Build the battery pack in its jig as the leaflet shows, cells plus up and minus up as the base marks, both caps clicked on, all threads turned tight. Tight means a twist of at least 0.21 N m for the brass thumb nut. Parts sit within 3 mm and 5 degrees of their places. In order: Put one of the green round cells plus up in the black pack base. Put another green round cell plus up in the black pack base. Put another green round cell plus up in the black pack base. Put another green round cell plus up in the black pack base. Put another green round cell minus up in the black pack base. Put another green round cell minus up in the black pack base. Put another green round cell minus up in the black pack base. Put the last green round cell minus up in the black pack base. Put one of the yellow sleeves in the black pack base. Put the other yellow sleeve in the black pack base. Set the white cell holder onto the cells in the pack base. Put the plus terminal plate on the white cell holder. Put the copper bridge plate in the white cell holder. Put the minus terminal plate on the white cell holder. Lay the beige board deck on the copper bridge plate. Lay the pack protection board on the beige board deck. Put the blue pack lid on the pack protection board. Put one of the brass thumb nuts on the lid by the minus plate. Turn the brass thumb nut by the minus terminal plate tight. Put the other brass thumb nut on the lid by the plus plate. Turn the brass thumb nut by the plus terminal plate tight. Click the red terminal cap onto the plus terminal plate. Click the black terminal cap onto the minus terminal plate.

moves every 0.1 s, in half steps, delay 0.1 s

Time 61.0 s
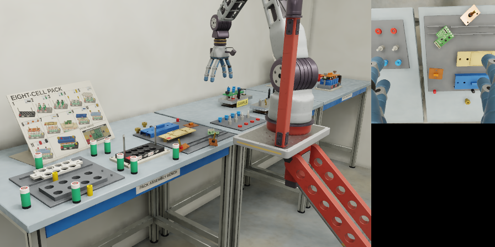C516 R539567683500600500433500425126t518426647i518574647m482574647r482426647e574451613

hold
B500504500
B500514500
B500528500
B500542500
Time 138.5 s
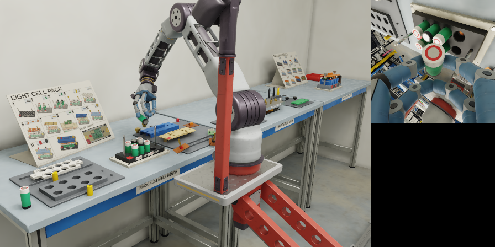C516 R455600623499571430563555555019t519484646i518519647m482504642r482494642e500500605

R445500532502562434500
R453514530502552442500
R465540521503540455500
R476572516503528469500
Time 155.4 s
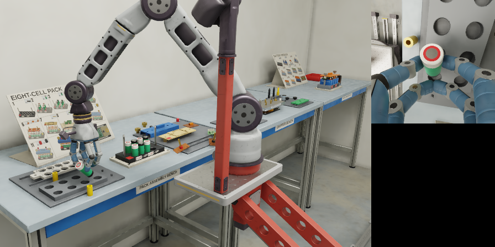C516 R420619532508600494418510556019t518482646i518517646m482505641r482495641e480488538

R573496562540504475500
R573496562541504473500
R573498562542504475500
R573496562541504476500
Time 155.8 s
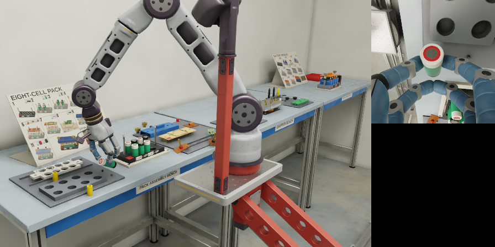C516 R435618546526594520422508561019t519482646i518517646m482505641r482495641e481487537

R572498561541504476500
R568506557537504477500
R559518548534502480500
R545544537525502486500
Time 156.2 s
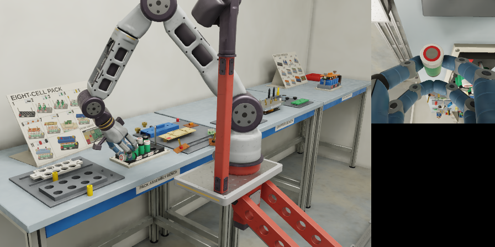C516 R450617559541580543424503565019t519482646i518517646m482505641r482495641e478489536

R528564523517500492500
R514562511507500496500
R506546503
R500524500500500500500
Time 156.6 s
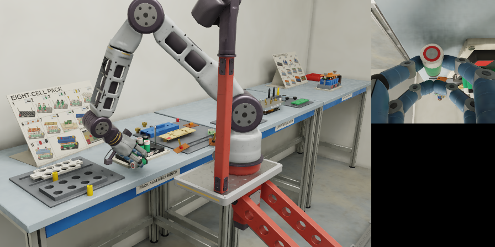C516 R457628565547571553425500566019t519482646i518517646m482505641r482495641e469498535

hold
R500500500
hold
Rt500522490i500469485m500481489r500519489
R500500500t500508497i500489496m500493497r500507497
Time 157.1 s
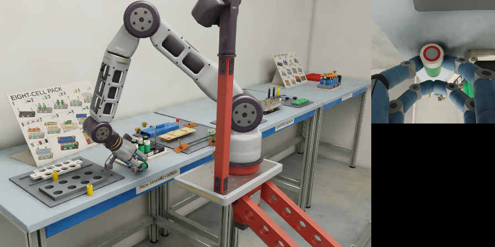C516 R457631565547571553425500566019t519482646i518517646m482505641r482495641e467500534

R500502500t500499500i500500501m500500501r500500501
R500500500i500501500m500501500r500499500
hold
Rt500500499i500500499m500500499r500500499
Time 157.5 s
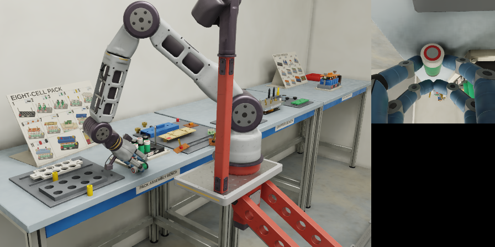C516 R457631565547571553425500566023t519480646i518520647m482507642r482493643e466501534

Rt500498499i500502499m500502499r500498499
Rt500493500i500506499m500510502r500490502
Rt500493500m500514503r500486503
Rt500496501i500504500m500514504r500486504
